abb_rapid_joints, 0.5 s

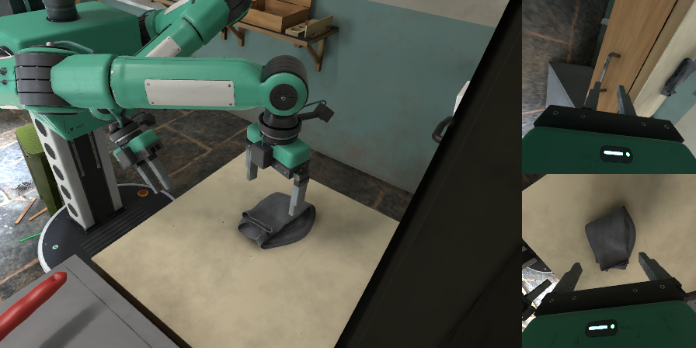R joints 110 0 -111 36 -62 94 -45, 773 -47 969, 0 0 -100, 98 -21 0, 109. L joints 119 -3 -112 112 73 -78 40, 503 -96 857, 64 6 -77, 75 18 64, 32. Torso joints 453. Base. Camera 1029 -464 1399, -44 64 -63, 79 60 6
T_ROB_R: MoveAbsJ [109.8,0.2,-110.8,35.6,-62.2,94.5,-44.7], vmax, fine, tool0;
T_ROB_R: g_MoveTo 108.8;
T_ROB_L: MoveAbsJ [119.0,-3.0,-111.8,112.1,72.9,-78.1,39.7], vmax, fine, tool0;
T_ROB_L: g_MoveTo 31.7;
Set_torso [452.5];
Set_base [0.0,0.0,0.0];

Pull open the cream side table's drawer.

T_ROB_R: MoveAbsJ [108.4,-1.6,-111.1,33.0,-62.4,94.3,-44.3], vmax, fine, tool0;
T_ROB_L: MoveAbsJ [116.9,-5.0,-117.8,113.7,62.9,-74.7,37.5], vmax, fine, tool0;
Set_torso [451.2];
Set_base [-0.1,0.1,0.0];
